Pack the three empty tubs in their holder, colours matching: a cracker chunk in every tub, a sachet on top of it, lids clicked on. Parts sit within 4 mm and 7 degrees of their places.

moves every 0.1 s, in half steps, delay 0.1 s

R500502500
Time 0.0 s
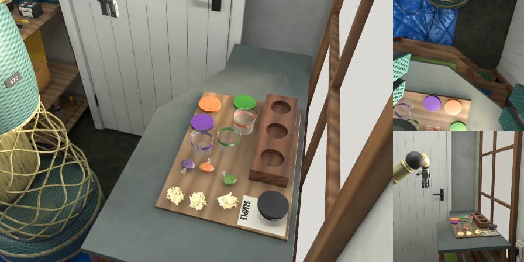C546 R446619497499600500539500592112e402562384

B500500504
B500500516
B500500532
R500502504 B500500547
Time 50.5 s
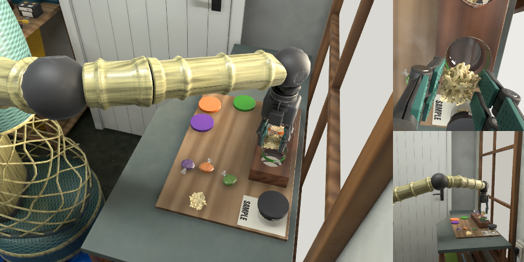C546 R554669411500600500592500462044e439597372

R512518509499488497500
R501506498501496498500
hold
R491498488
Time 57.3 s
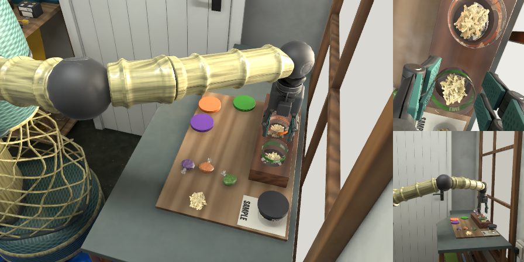C546 R559672422500600500596500472054e448599375

R475502418500510500500 B500499523
R475500418500510500500 B500499523
R476500421500508500500 B500499522
R477502423499508502500 B500499521
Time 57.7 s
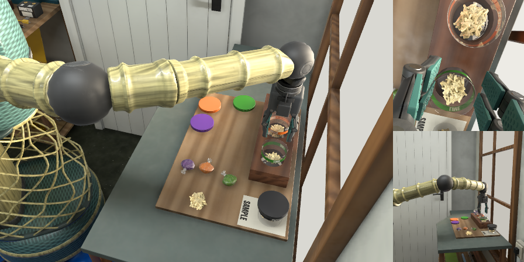C546 R559672421501600500596499472054e449600372

R476502425499508502500 B501499520
R478500428500508500500 B501499519
R481502431500508500500 B500499518
R482502438498508499500 B500499516
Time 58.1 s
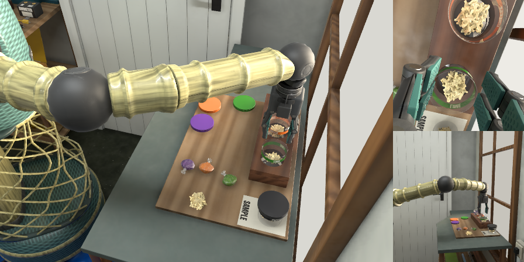C546 R559672420501600500596500472054e449602370

R481502442498508499500 B500499513
R482502444500506500500 B500499511
R484500451500506500500 B500499509
R485500458 B500499507
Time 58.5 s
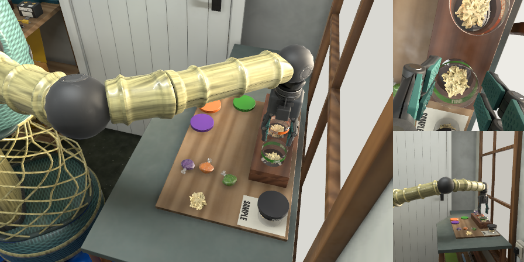C546 R558672417501600500596499471054e448604367

R490502469499504502500 B500499505
R492502476
R494502481500502500500
R495500483500502500500
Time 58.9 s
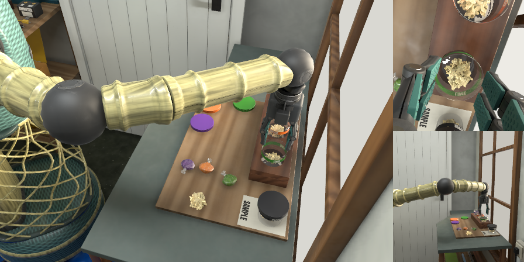C546 R557672413500600499595500469054e447605364

R495500490
hold
R500502500
hold
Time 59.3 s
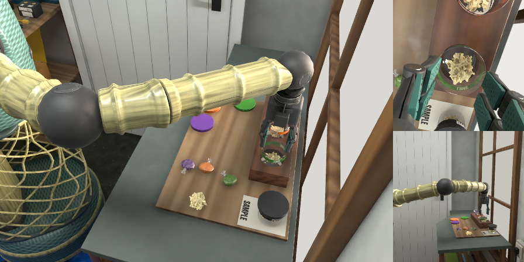C546 R556672411500600499595500469054e446605363

hold
hold
R500506500519496494460 B500500500
R499514502538490490460
R499518497545488487460
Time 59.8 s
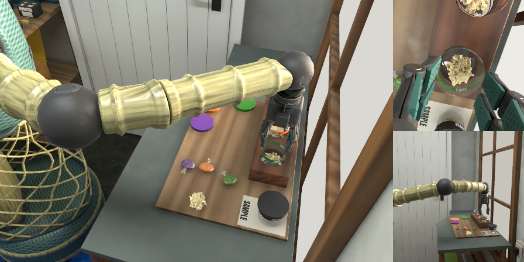C546 R556672412502600504595500470054e445607361

R500518500545488487460
R501518503529494491500
R499522502
R499526504
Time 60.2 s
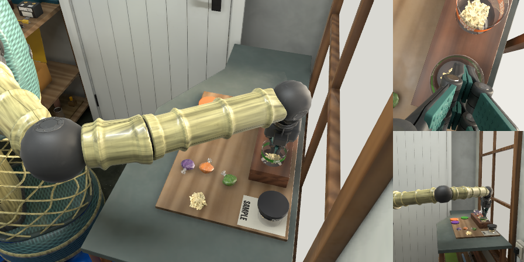C546 R557676411508594532597500477000e439616352

R499532504
R499532502
R500530500
R500530500
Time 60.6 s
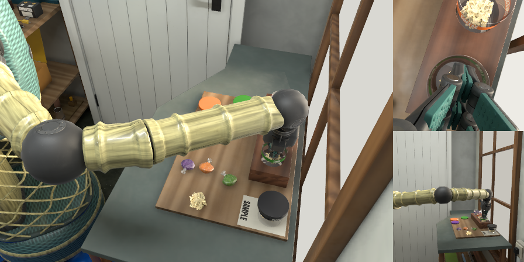C546 R557681412508594533597500476000e439617352

R499532502
R504532501
R506532500
R499532502
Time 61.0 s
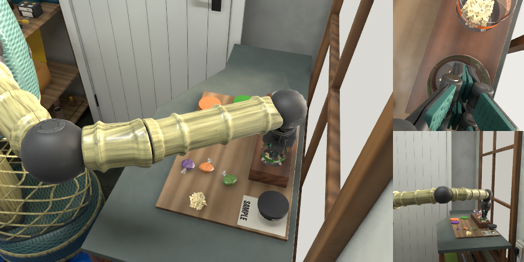C546 R557681412509594532597499476000e439617352

R492532504
R494532504
R501528503
R501512503
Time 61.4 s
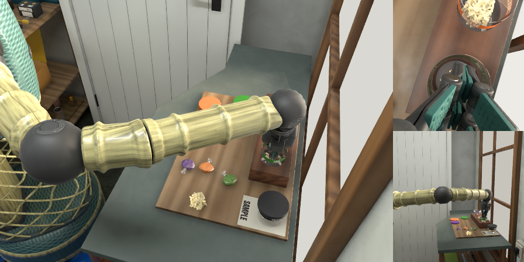C546 R556682412509594532597498476000e439617352

R502492501
R501472498
R498458499
R496468500
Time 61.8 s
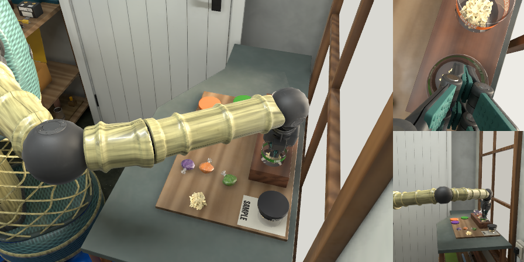C546 R557679412508594533597500476000e439617352

hold
hold
hold
R500494500481504506540
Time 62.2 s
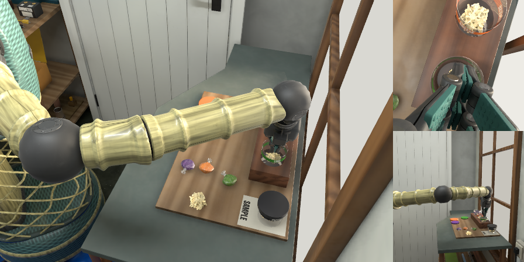C546 R556675412508594533597500476000e438616352

R498488499462508511540
R499486504455510513540
R497486501455512511540
R498488499470508506500
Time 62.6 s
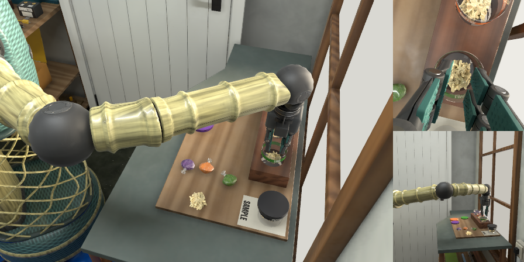C546 R556673411503599512596501472037e443609358

hold
hold
hold
hold
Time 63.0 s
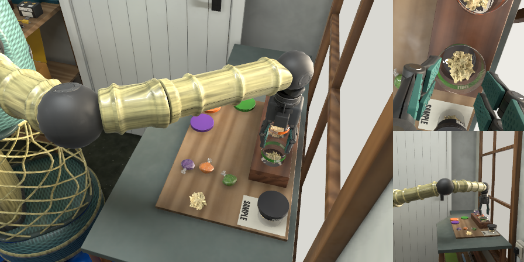C546 R556672411500600499595499468054e446605363

hold
hold
hold
R499502502
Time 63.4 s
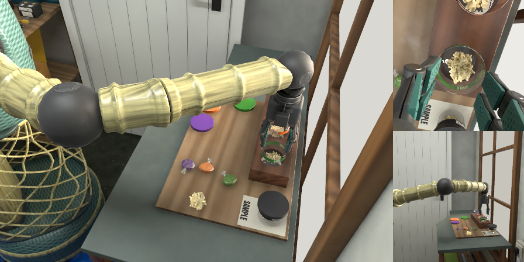C546 R556672411500600499595499469054e446605363

hold
hold
hold
R500502500500500500460
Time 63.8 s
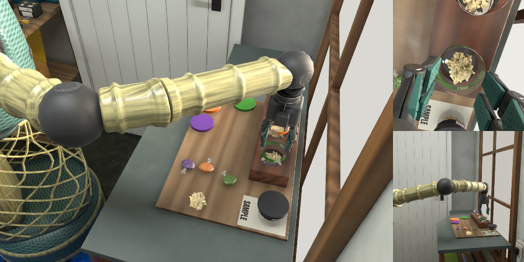C546 R556672412500600499595499468054e446605363

R500502500500500500460
R500502500500500500460
R498502499500500500460
hold
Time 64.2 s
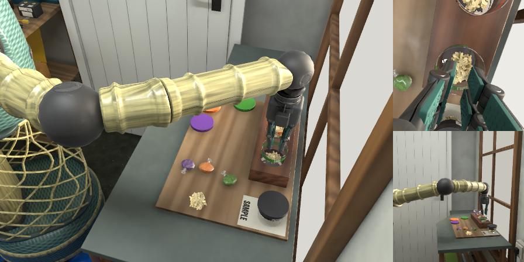C546 R556672411500600499595499468009e446605363

hold
R499504502
R502524505
R504546508
R502554505
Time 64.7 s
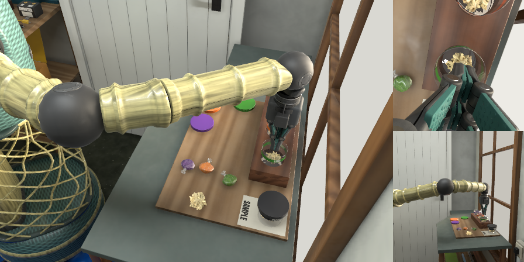C546 R556674412500600499595499469000e447606363

R501548503
R497538501
R500528500
R504526500
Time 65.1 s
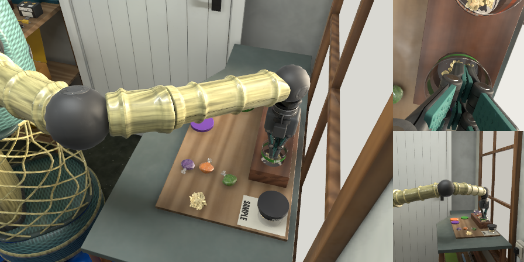C546 R557683413501600499595499468000e448608364

R509526499
hold
R504526500
R496526500
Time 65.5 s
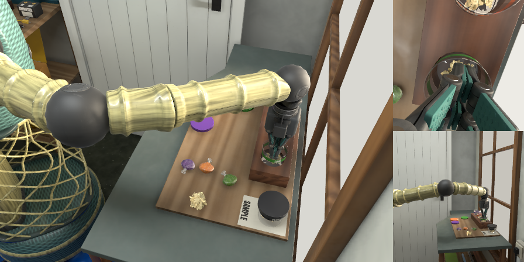C546 R557683413500600498595499468000e449608365

R487526500
R487524501
R491524501
R504524501
